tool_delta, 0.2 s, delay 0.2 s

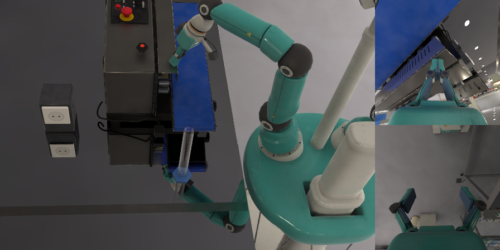R 769 1081 1518, 0 100 0, -100 0 -7, 96. L 63 1097 1118, -37 93 -3, -60 -26 -76, 0. Camera 1380, 7 78 62, 100 -9 0

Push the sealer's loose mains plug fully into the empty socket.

R500500500 L521544484508517487520
